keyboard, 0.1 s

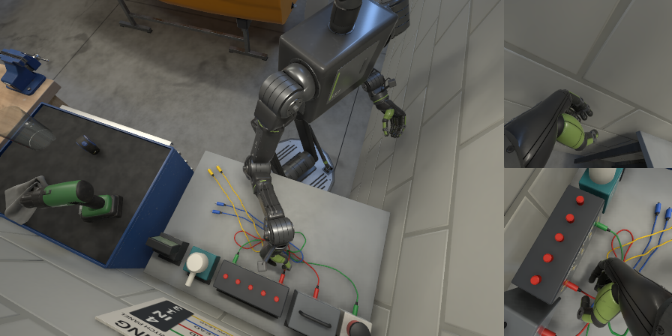R 35 878 -2, 46 71 -54, -73 64 22, 15, tips 17 25 107, 17 68 107, 6 44 74, -10 40 66, -21 39 59. L 505 873 495, -13 45 -89, -98 -18 5, 27, tips 15 -26 124, 21 -68 126, 4 -68 126, -12 -68 122, -28 -71 109. Base. Camera 954, -7 92 38, 100 7 0

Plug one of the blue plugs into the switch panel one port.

R> d3 r7 w10 q3
